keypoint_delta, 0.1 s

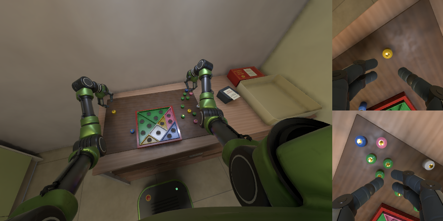R 188 652 703, 0 100 0, 72 0 -70, 12, tips 0 -15 145, 12 14 147, -12 14 146. L -412 654 551, 0 100 0, 44 0 90, 33, tips 0 26 145, 12 -24 146, -12 -24 146. Base. Camera 787, 0 80 60, 100 0 0

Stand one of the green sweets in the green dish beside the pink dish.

R500528500497500504503500498t500500500i500500500m500500500 L500528500502499505498500497t500500500i500500500m500500500 B500500500
